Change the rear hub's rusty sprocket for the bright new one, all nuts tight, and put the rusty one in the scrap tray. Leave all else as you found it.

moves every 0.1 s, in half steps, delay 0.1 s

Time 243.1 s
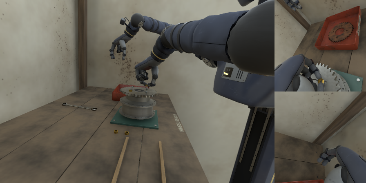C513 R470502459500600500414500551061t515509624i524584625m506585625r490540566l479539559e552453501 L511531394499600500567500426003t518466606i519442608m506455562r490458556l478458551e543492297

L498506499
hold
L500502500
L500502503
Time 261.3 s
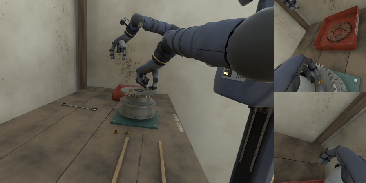C513 R470502459500600500414500551061t515509624i524584625m506585625r490540566l479539559e552453501 L512533395497600503567504426008t517469607i517436609m506457574r490460566l479460559e544494296

L488500490
L490500490
L494500492
hold
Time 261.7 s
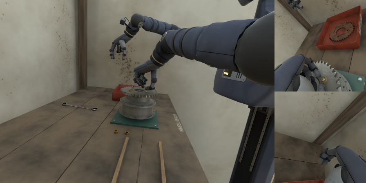C513 R470502459500600500414500551061t515509624i524584625m506585625r490540566l479539559e552453501 L509533392496600503567505426008t517469607i518436608m506457574r490460566l479460559e545494294

hold
Re501508498 L513502497
L527504496
L533502507
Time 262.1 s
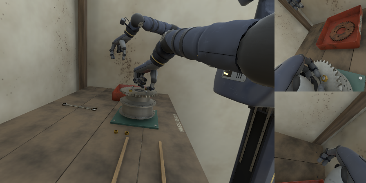C513 R470502459500600500414500551061t515509624i524584625m506585625r490540566l479539559e553454501 L511534392496600503567505426008t517469607i518436608m506457574r490460566l479460559e545496293

L531502523501500498500
L503504528i501506498
L464502519i501506498
L452500499i500502500
